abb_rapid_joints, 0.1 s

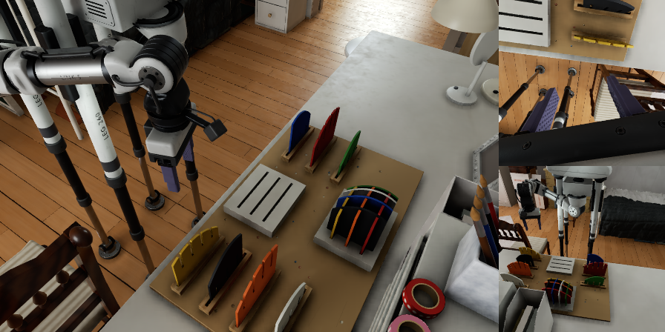R joints 112 104 -66 125 116 -100 1, 485 -248 259, 0 0 -100, 30 -95 0, 69. Torso joints 561. Base. Camera 828 -584 773, -34 59 -73, 86 51 1
MoveAbsJ [111.7,104.4,-66.1,125.3,116.1,-100.3,1.3], vmax, fine, tool0;
g_MoveTo 68.8;
Set_torso [560.7];
Set_base [0.0,0.0,0.0];

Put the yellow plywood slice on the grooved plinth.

MoveAbsJ [108.2,104.3,-69.1,119.7,112.9,-100.2,-19.9], vmax, fine, tool0;
g_MoveTo 55.0;
Set_base [-0.1,0.1,0.0];
